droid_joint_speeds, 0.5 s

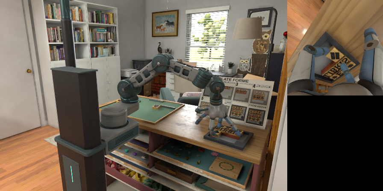R joints -8 92 46 71 -26 57 -56, 371 -455 47, 24 -2 -97, 97 -8 24, 56, tips 0 -38 157, 112 0 148, 0 37 158, -112 0 148. Torso joints 591. Base. Camera -655 -725 500, 78 57 -26, 59 -81 -1

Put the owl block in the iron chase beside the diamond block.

[-0.26, 0.02, -0.28, 0.12, 0.23, 0.21, 0.01, 0.62, 0.000, -0.003, -0.001, 0.018, 0.000, -0.015, 0.000, 0.005, 0.000, -0.018, 0.000, -0.015, 0.000, 0.000, 0.000, 0.000]
